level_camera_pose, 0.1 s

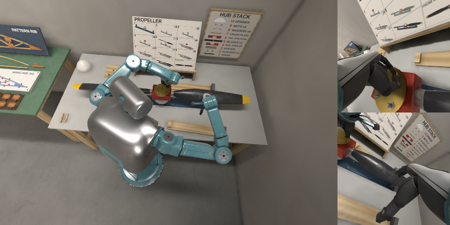R 268 906 549, 0 100 0, 31 0 95, 96, tips 15 -22 118, 21 115 118, 4 117 120. L 16 1018 788, 0 100 -1, 66 -1 -75, 2, tips 18 -34 106, 19 -58 108, 7 -45 63. Base. Camera 1199, 4 88 47, 100 -4 0
R567726387500600500531500595096t500500500i500500500m500500500 L504755447500600499566499425002t500500500i500500500m500500500 B500500500

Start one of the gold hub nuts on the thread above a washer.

R567727387 L504755447500600499566499425000t501493497i501507497
